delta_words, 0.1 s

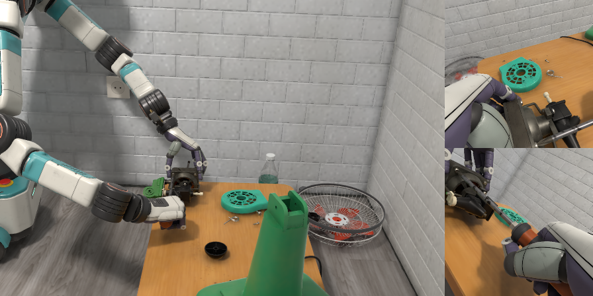R -87 671 982, 28 92 27, 82 -38 44, 0, tips 45 72 82, 19 31 73, 7 24 71, -8 17 64, -20 27 64. L -82 619 1172, -5 88 -47, -100 -8 -4, 72, tips 7 -5 122, 22 -93 122, 5 -93 122, -11 -93 120, -28 -85 106. Camera 951, 2 41 91, 100 -4 0

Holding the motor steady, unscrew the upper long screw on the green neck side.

R right 7 up 2 away 2 tipright 7t499501499i499501498m500500500r501501497l502500498 L left 4 down 7 near 2 tipaway 0 close 15t505453487i498534499m501517499r499508500l500500500
